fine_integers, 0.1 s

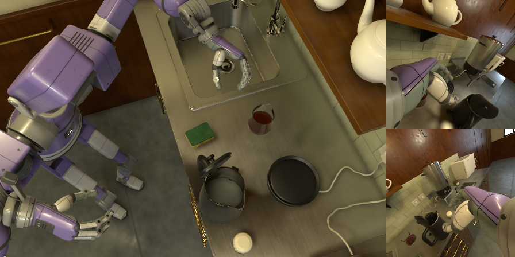R 393 -183 413, 33 76 -56, 91 -41 -1, 47, tips 15 19 124, 21 79 125, 4 81 125, -12 83 122. L 517 260 372, 33 -74 -59, -91 -41 0, 44, tips 15 -19 124, 21 -77 125, 4 -78 125, -12 -77 122. Camera 679 -225 1177, -22 36 -91, 89 46 -3
39330,-18285,41253,-20121,-12990,-10547,4671,1525,1870,12420,2094,7936,12548,406,8147,12516,-1241,8271,12172,51677,25989,37165,20348,-13189,10373,4373,1514,-1875,12413,2096,-7655,12517,408,-7841,12488,-1245,-7702,12167

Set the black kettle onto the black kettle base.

41077,-16754,39476,-21060,-11028,-10660,5309,1526,1270,12420,2094,8194,12561,406,8147,12616,-1244,8234,12171,55047,23599,36087,19993,-13288,10345,4295,1515,-1797,12439,2096,-7555,12517,408,-7741,12488,-1246,-7537,12165
